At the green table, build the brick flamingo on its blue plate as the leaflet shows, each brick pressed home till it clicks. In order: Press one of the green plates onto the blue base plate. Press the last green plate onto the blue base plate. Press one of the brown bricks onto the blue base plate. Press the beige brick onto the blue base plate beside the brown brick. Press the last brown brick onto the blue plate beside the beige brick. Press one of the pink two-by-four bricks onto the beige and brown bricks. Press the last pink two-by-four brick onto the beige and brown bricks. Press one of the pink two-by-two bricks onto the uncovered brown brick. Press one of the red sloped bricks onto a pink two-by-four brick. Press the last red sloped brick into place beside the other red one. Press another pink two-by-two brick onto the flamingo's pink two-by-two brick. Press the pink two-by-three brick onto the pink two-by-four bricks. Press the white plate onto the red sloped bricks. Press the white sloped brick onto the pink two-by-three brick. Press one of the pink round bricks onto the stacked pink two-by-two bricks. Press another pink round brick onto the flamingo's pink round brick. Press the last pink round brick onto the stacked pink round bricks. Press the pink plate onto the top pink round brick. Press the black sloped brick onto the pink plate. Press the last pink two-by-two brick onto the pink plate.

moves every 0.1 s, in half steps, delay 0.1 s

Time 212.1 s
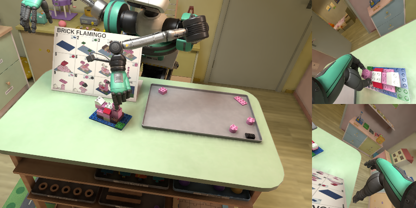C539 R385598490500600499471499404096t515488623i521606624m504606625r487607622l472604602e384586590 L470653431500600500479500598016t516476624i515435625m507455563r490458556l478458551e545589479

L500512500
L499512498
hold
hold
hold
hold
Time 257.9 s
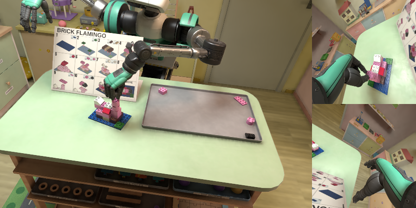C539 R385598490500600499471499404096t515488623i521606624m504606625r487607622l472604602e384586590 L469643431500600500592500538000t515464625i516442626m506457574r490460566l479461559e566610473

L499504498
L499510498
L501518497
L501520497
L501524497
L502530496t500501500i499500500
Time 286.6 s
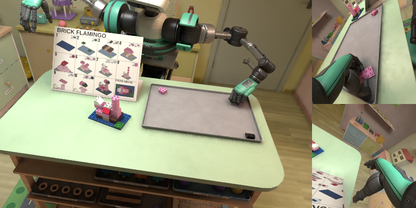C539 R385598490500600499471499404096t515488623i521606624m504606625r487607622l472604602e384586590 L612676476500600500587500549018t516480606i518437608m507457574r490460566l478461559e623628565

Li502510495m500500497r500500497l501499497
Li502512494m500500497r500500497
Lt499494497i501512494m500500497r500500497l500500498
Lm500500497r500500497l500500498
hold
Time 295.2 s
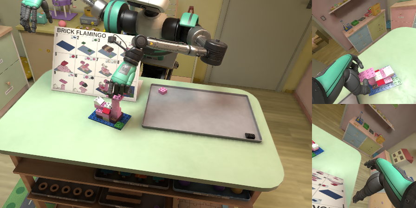C539 R385598490500600499471499404096t515488623i521606624m504606625r487607622l472604602e384586590 L469638432480598505522500597024t515480607i517428608m507456566r490458558l478459553e565608473

L498494501499430498500t501499500m500500506l501501503
L500504500499430498500r500501505l500500503
L499504498500434500500i500501500r500500502l500500503
L499504498500458500500m500500501r500500502l500500502
L499504498502484499500
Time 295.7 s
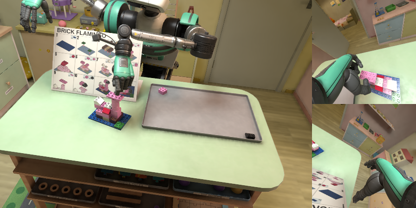C539 R385598490500600499471499404096t515488623i521606624m504606625r487607622l472604602e384586590 L469636432480598492464500593023t516480607i516427608m507456573r490460565l478460558e552604473

Ll501500501
hold
hold
hold
Lt500500501i500499502
L499504498t501505508i499492510
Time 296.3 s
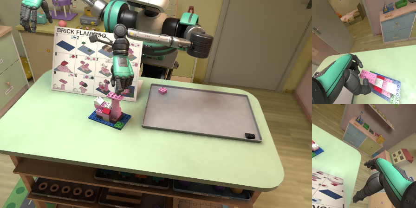C539 R385598490500600499471499404096t515488623i521606624m504606625r487607622l472604602e384586590 L469637432481598492462500592023t516479607i516427609m507456574r490460566l479460559e551604473

Lt503516516i498480516
Lt501526514i499475512
Lt497526507i500482505
Lt498515501
Lt498506500i501495499
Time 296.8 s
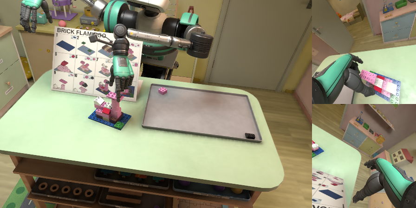C539 R385598490500600499471499404096t515488623i521606624m504606625r487607622l472604602e384586590 L469637432481598492462500592068t516510624i515398625m507456574r490460566l479460559e551604473

Lt499503499
hold
L501502497501500495500t500491501i500506501
L503502498505500485500t500484501i500511501
L502504499510500478500t500484501i500512501e469480507
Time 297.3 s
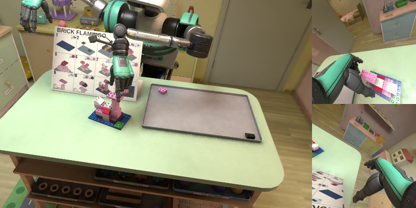C539 R385598490500600499471499404096t515488623i521606624m504606625r487607622l472604602e384586590 L469637432485599494462500592059t515503624i515402626m507456574r490460566l479460559e549603474

L499504498512500474500t500487500i500509499
L496504498510500478500t500487500i500510499
L498502497504500488500t500486500i500511500
Lt500488500i500513500
Lt500491500i500512500
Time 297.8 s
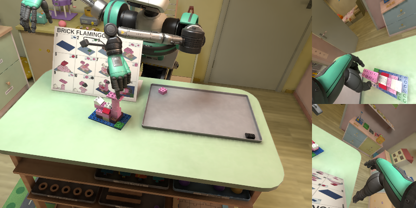C539 R385598490500600499471499404096t515488623i521606624m504606625r487607622l472604602e384586590 L470637432500600500461500592028t515481624i516421625m507456574r490460566l479460559e542601475

Lt500492500i500512500
L499504498t500492500i500511500
Lt500491500i500511500
Lt500493500i500508500
Lt500496499i500505499r500500499
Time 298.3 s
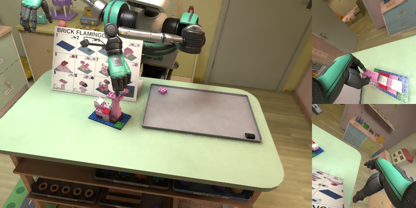C539 R385598490500600499471499404096t515488623i521606624m504606625r487607622l472604602e384586590 L470637432500600500462500592007t515469624i516438626m507456574r490460566l479460559e542601475

Lt499500500i500502500r500499500
Lt500499500i500501500r500499500
Lt500497499i500504499r500500499
Lt500499500i500501500r500501500
L499504498
Lt500496499i500503499m500500499r500500499l500500499
Lt500499500i500501500m500500501r500499500l500501500
Lt500499500i500501500
Lt500496499i500504499m500500499r500500499l500500499
Lt500501500i500499500m499500500r500500501l500500501
L501504497t500498499i500502499m500500499r500500499l500499500
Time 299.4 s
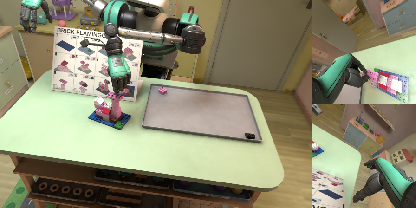C539 R385598490500600499471499404096t515488623i521606624m504606625r487607622l472604602e384586590 L470637432499600500461500592000t515464623i516444625m506456574r490460566l479461559e542601475

Lt500502501i500497501m500500501r500500501l500500501
Lt500499500i500500501
L499504498t501496499i501504499m500500498r500500498l501500498
Lt501493498i501508497m500500497r500500497
Lt499502501i499497501m500500501r500500501l500500501
Lt499504502m500500502r500500502l500500502
hold
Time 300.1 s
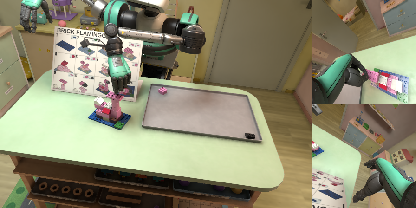C539 R385598490500600499471499404096t515488623i521606624m504606625r487607622l472604602e384586590 L470637432499600500461500592000t515462623i516445625m506456573r490460565l479461559e542601475

hold
hold
L501510497
L501518497
L501522497
L499524498
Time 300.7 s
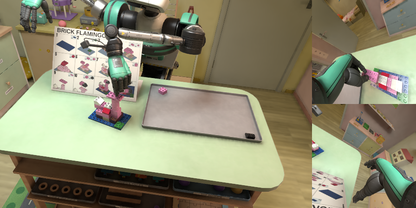C539 R385598491500600499471499404096t515488623i521606624m504606625r487607622l472604602e384586590 L470638432499600499461500592000t515465625i516442626m506456574r490460566l479461560e543602475

L500530496
L500532496
Li500499500
hold
hold
